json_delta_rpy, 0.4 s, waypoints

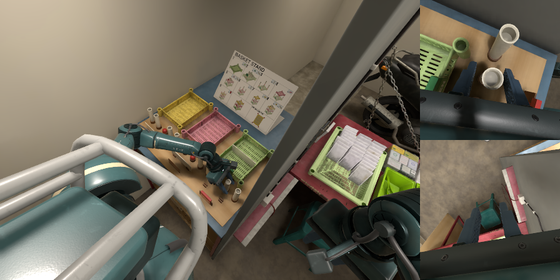R 359 -162 471, 0 0 -100, 0 100 0, 32. L 438 133 71, 18 -55 -81, -95 -32 1, 44. Base. Camera 140 -69 897, 37 44 -82, 81 -59 5

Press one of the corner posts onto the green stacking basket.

{"right": {"position": {"x": -0.1, "y": 0.0, "z": 0.0}}, "left": {"position": {"x": 0.0, "y": -0.2, "z": 0.3}, "grip": 0.00}, "base": {"forward": -0.2, "left": 0.0, "turn_left": 0.0}}
